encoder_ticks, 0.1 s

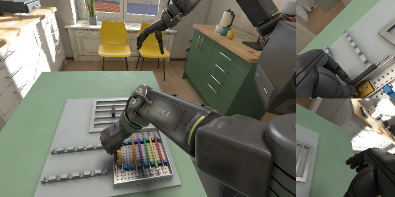R joints 133 15 -124 100 90 -57 84, 545 -12 261, 0 0 -100, 100 0 0, 81, tips 13 -10 103, 18 89 104, 3 90 105, -11 90 102, -24 88 86. L joints 104 60 -125 108 53 -64 94, 530 325 66, -6 -4 -100, -85 -53 7, 0, tips 13 -31 104, 13 -47 105, 6 -37 55, -8 -34 49, -18 -33 45. Torso joints 759. Base. Camera 383 572 481, 19 -77 -61, -94 -31 9
3557,2214,635,3185,3072,1401,2999,81,13,-10,103,18,89,104,3,90,105,-11,90,102,-24,88,86,3232,2729,631,3281,2655,1316,3117,0,13,-31,104,13,-47,105,6,-37,55,-8,-34,49,-18,-33,45,759,0,0,2048

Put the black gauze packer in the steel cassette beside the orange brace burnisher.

3556,2213,635,3184,3072,1401,2999,81,13,-10,103,18,89,104,3,90,105,-11,90,102,-24,88,86,3220,2745,627,3363,2619,1275,3184,0,14,-39,102,14,-39,103,6,-37,54,-8,-34,49,-18,-34,44,759,0,0,2048
